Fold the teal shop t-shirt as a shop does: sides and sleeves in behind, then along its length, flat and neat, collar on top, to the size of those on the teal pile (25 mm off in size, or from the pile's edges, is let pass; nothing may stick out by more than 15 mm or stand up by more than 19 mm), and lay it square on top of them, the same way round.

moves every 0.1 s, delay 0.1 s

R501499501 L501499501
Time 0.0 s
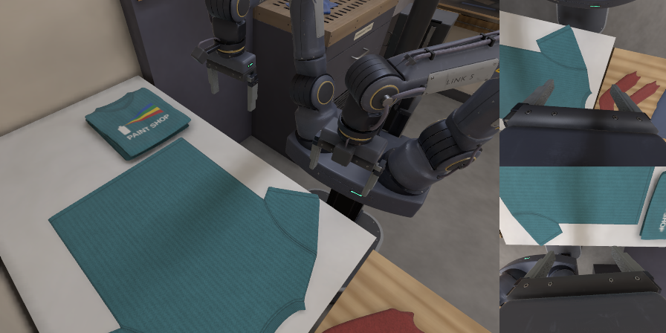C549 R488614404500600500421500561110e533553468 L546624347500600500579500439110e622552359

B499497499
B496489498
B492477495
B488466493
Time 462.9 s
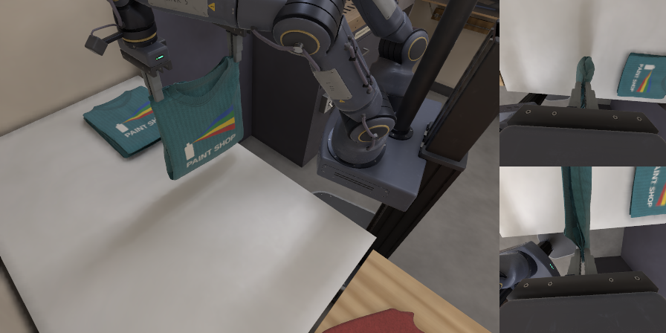C549 R489600429500600501428500569006e560554462 L446600387500600500427500569006e521546362

hold
hold
hold
B502500500
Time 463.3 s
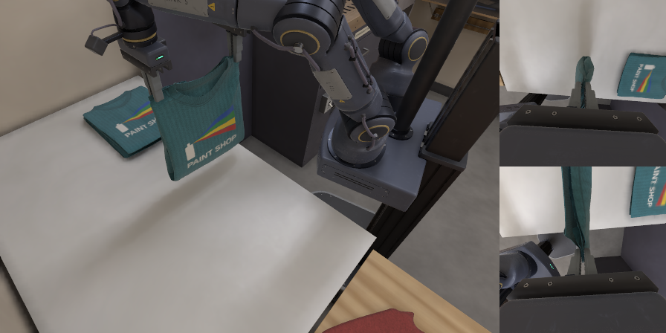C549 R489600429500600501428500569006e560554462 L446600387500600500427500569006e521546362

B510499500
B523498500
B536497500
B546495500
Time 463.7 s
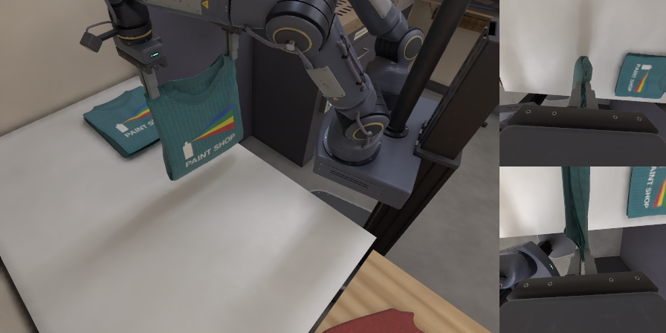C549 R485600433500600501428499569006e556554464 L442600390500600500427500569006e517546365

L500500502 B555494499
B559494499
B564495500
B563495500
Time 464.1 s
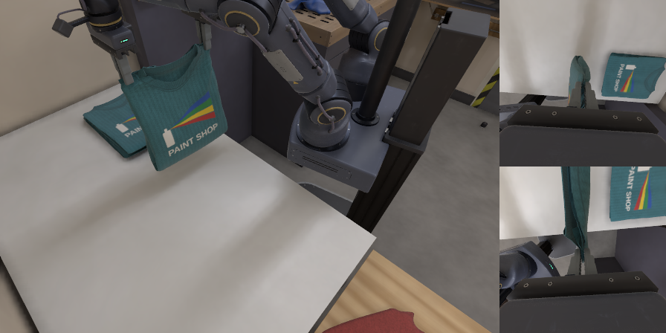C549 R465600448500600501428500569006e538554478 L422600405500600500428500569006e499546379

B560494499
B555494499
B547496500
B537497500
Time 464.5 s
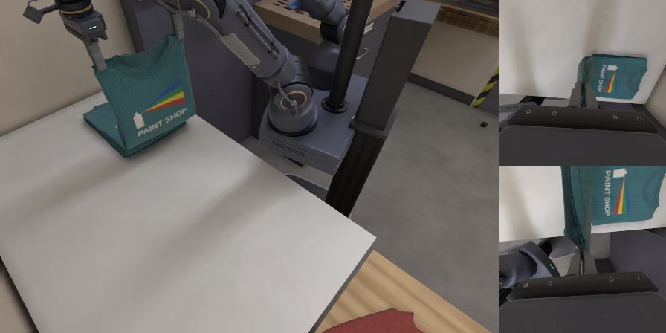C549 R445600464500600500428500569006e518554494 L402600421500600500428501569006e479545394

B525498500
B512499500
hold
hold
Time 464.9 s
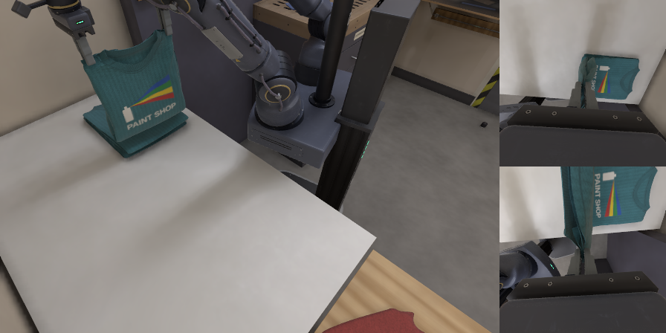C549 R437600468500600501428500569006e509553500 L394600426500600500428501569006e470545401

hold
hold
hold
hold
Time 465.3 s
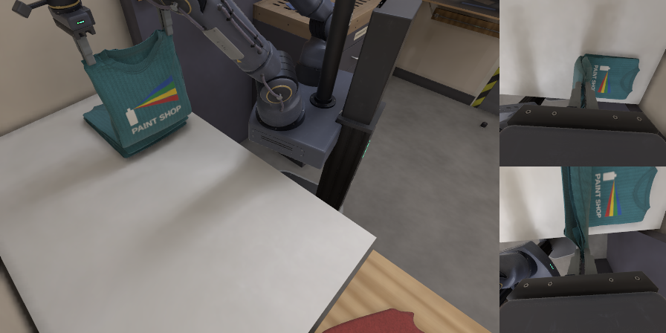C549 R438600468500600501428500569006e508554500 L395600426500600500428500569006e469546401

hold
hold
hold
hold
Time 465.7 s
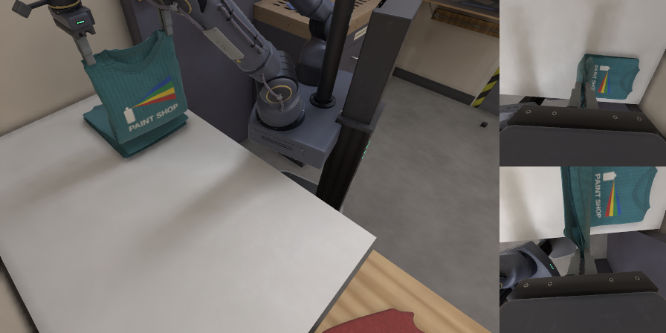C549 R438600468500600501428500569006e508554500 L395600426500600500428500569006e469545401

R503499500 L503499500 B501500500
R505499499 L505499499 B503500500
R506499498 L506499498 B505501500
R507500498 L507499498 B506501500
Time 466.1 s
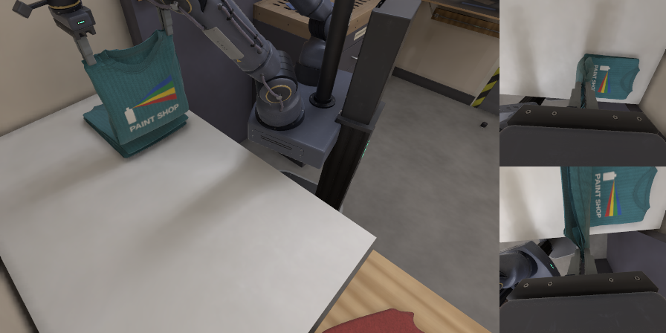C549 R438600468500600501428500569006e508553501 L395600426500600500428500569006e469545401

R509500497 L508499497 B508501500
R511499497 L510498496 B509500500
R511498497 L511498497 B510501500
R512499496 L512498496 B511501500
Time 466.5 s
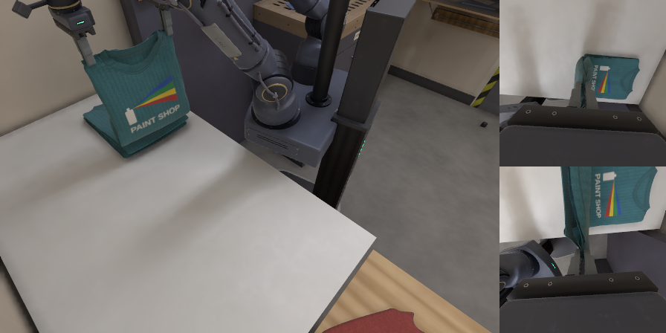C549 R438600468500600501428500569006e508551503 L395600426500600500428500569006e469543402

R513499494 L513499494 B513501500
R513500495 L513499494 B513501500
R515498495 L514499495 B514502500
R516498494 L516498494 B515502500
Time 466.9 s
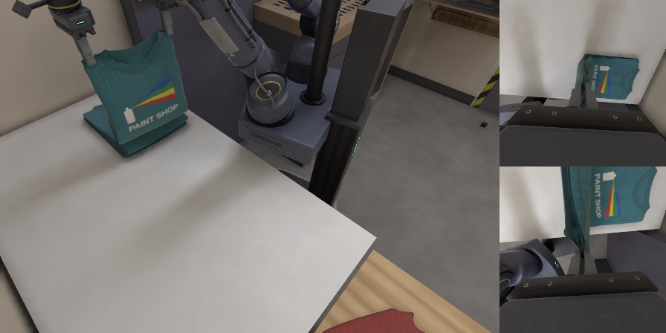C549 R438600469500600501428499569006e506547506 L395600426500600500428500569006e470541403

R516499493 L516499493 B516501500
R516500494 L515499494 B516501500
R517499493 L517498494 B517502500
R516499493 L517498493 B517502500
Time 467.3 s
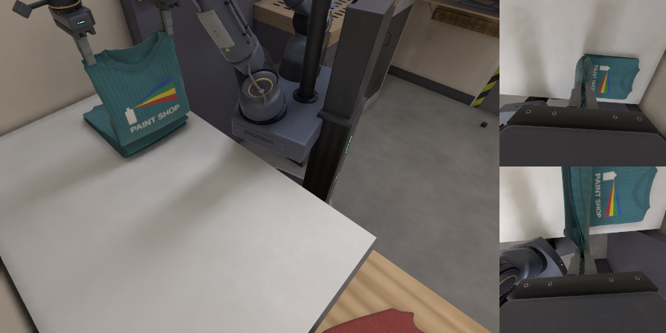C549 R438600468500600501428500569006e505544510 L395600426500600500428500569006e470538405

R517499493 L516499492 B517502500
R518498494 L517499493 B517501500
R516499494 L517499494 B516501500
R516499494 L517498493 B517502500
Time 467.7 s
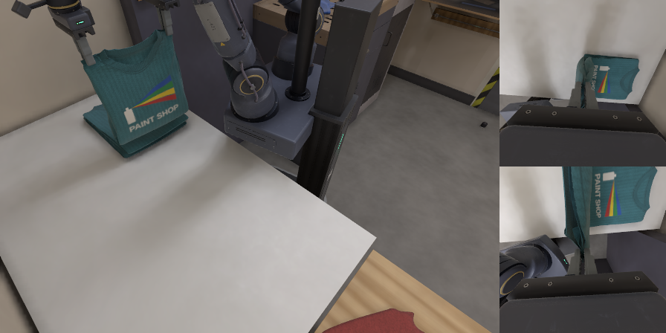C549 R438600468500600501428499569006e502541513 L395600426500600500428500569006e471535409

R516499494 L516498493 B516502500
R515499493 L515499493 B516502500
R514499494 L514499495 B514501500
R515499495 L514498495 B514501500
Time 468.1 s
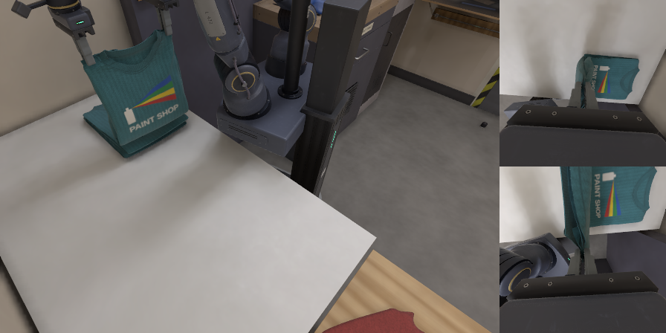C549 R437600468500600501428499569006e499539517 L394600426500600500428500569006e471532413

R514499495 L513499495 B513501500
R513499495 L512499495 B512501500
R510500496 L511499495 B510501500
R510499497 L510499496 B509501500
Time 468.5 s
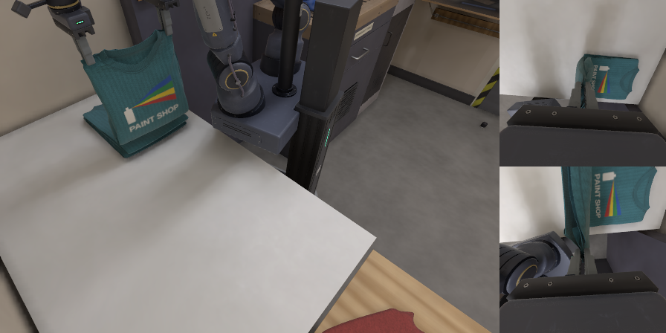C549 R437600469500600501428500569006e497537519 L394600426500600500428500569006e472531418

R509498497 L509499497 B508501500
R507499498 L507499498 B507501500
R506500498 L506498498 B505501500
L505498498 B504500500
